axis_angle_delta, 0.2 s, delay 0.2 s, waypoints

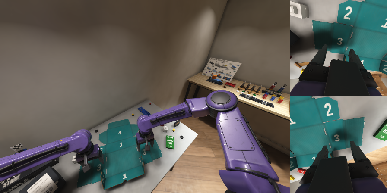R 430 -120 76, -8 1 -100, 1 -100 -1, 74. L 427 175 76, -7 -1 -100, 1 -100 1, 72. Base. Camera 134 -26 689, 77 -24 -58, -30 -95 0

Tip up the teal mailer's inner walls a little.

right position: 0.1 -7.2 -1.7; rotation: 0.28 -0.96 0.00 3.6
left position: 0.0 7.3 -1.7; rotation: -0.30 -0.95 0.00 3.5; gripper: 7.4
base: 0.0 0.0 0.0
